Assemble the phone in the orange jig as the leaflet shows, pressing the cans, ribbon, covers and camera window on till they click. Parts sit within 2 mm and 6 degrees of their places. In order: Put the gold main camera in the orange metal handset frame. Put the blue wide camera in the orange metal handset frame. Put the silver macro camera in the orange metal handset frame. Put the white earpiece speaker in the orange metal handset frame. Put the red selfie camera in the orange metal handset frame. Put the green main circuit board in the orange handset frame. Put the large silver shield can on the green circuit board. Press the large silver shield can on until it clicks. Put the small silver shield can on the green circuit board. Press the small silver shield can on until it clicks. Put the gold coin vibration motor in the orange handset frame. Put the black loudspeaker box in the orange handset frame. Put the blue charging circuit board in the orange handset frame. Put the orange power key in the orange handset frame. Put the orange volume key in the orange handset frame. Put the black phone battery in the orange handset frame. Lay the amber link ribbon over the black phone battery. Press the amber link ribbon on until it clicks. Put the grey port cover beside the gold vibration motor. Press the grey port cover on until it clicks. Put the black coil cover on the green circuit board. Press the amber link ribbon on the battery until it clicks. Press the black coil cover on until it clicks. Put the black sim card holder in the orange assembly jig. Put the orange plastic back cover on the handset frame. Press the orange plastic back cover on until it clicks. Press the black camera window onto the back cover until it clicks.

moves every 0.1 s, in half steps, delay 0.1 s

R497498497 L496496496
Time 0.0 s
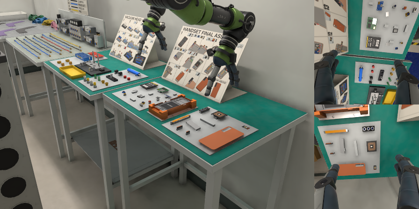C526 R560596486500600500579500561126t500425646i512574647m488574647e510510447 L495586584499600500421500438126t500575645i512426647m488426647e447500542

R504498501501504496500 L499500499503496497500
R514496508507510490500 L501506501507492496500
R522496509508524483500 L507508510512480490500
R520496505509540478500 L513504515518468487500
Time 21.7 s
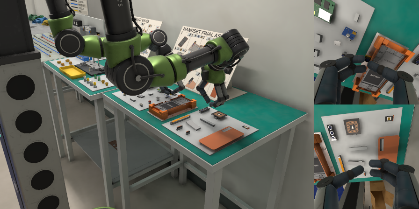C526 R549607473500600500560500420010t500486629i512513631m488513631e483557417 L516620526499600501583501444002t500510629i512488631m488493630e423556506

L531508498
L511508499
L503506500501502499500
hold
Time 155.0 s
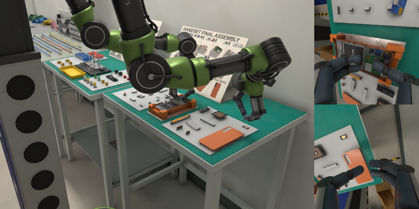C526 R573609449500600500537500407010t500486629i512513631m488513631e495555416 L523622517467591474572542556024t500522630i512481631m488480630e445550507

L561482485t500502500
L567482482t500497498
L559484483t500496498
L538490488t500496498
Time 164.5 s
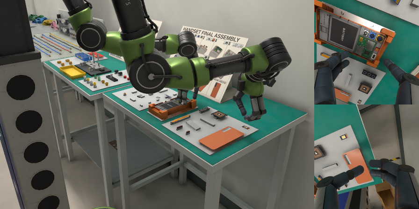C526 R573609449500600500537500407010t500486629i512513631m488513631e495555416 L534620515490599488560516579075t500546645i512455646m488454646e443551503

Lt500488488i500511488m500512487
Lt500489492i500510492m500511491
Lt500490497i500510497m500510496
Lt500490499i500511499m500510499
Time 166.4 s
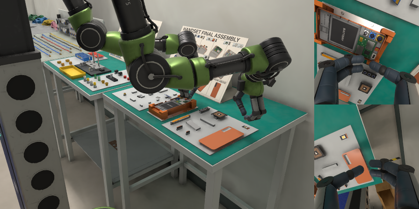C526 R573609449500600500537500407010t500486629i512513631m488513631e495555416 L534620515490599488560516579010t500514629i512487630m488487630e443551503

hold
L496498502
L492498506501500499500
L482498514
L472500523503502497500
L462500530503504497500
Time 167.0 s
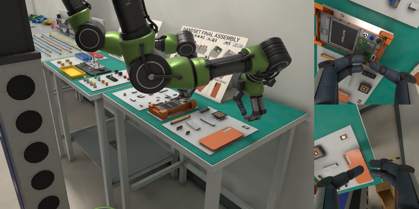C526 R573609449500600500537500407010t500486629i512513631m488513631e495555416 L533619516491599488560515579010t500514629i512487630m488487630e442552503

L457500534505504497500
L455498535505504497500
L454498537505504497500
L454500537504504496500
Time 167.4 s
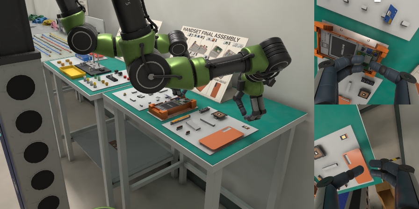C526 R573608449500600500537500407010t500486629i512513631m488513631e495555416 L526619522492599491562512578010t500514629i512487630m488487630e435554504

L454500537504504496500
L454500537504504496500
L455498538505504497500
L454498537505504497500
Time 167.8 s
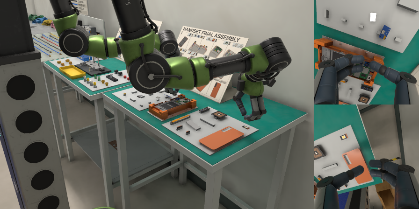C526 R573608449500600500537500407010t500486629i512513631m488513631e495555416 L520619527495600493564509576010t500514629i512487630m488487630e426556504

L454498537505504497500
L454500537504504496500
L454500537504504496500
L455504535504504496500
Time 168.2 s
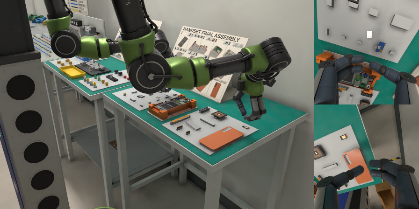C526 R573608449500600500537500407010t500486629i512513631m488513631e495555416 L512619535497600496566505575010t500514629i512487630m488487630e419557503

L455510535505504497500
L455524535505504497500
L457540536504504498500
L462546530503504497500
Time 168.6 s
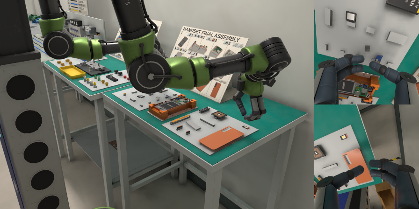C526 R573608449500600500537500407010t500486629i512513631m488513631e495555416 L504622541499600499568502573010t500514629i512487630m488487630e412558502

L470540524
L480526514
L489514506
L496504502501500499500
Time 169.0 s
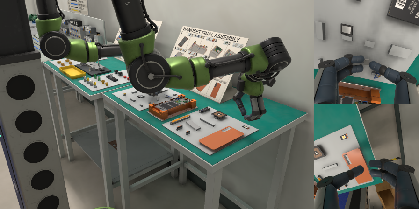C526 R573608449500600500537500407010t500486629i512513631m488513631e495555416 L500628545500600499569501572010t500514629i512487630m488487630e409558501

L497500500
hold
hold
hold
hold
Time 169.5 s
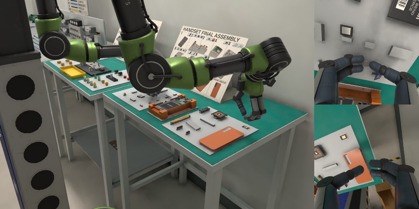C526 R573608449500600500537500407010t500486629i512513631m488513631e495555416 L500629545500600500569500572010t500514629i512487630m488487630e408558501

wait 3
L499504499
L499510499
L499514499500498500500
L499514499
L499512499
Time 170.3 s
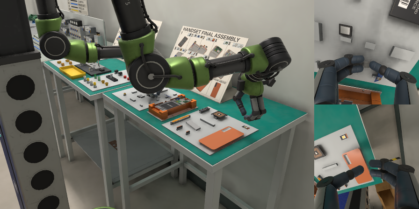C526 R573608449500600500537500407010t500486629i512513631m488513631e495555416 L500630545500600500569500573010t500514629i512487630m488487630e409558501

L499508499
hold
hold
L497502500
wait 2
L496500499
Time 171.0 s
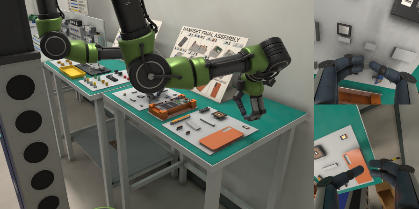C526 R573608449500600500537500407010t500486629i512513631m488513631e495555416 L500632545500600500568500573010t500514629i512487630m488487630e409558501

Lt500501501
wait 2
Lt500497501i500504501m500504501
Lt500495500m500505500
L497502500i500505500m500505500
Lt500495500i500506499m500505499
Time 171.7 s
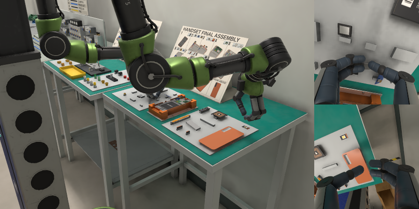C526 R573608449500600500537500407010t500486629i512513631m488513631e495555416 L500632545500600500568500573004t500511629i512490631m488490631e409558501

Lt500499500i500503499m500501499
Lt500498499i500501499m500503498
hold
Lm500504498
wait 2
L496496499
